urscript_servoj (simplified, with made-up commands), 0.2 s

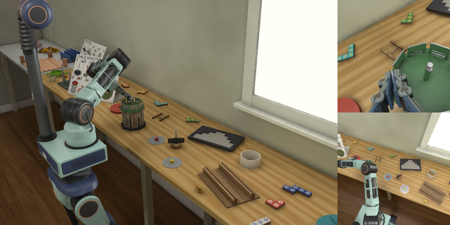R joints -21 65 60 87 80 -89 125, 522 399 1013, 66 -26 -71, -37 -93 0, 2. Torso joints 428. Base. Camera -462 -1333 1809, 54 73 -42, 80 -60 -2
servoj([-0.3643, 1.1273, 1.0551, 1.5113, 1.4032, -1.5536, 2.1801])
rq_move(252)
set_torso([0.428])
set_base([0.000, 0.000, 0.0000])

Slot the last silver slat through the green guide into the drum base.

servoj([-0.3658, 1.1303, 1.0520, 1.5106, 1.4014, -1.5517, 2.1812])
rq_move(255)
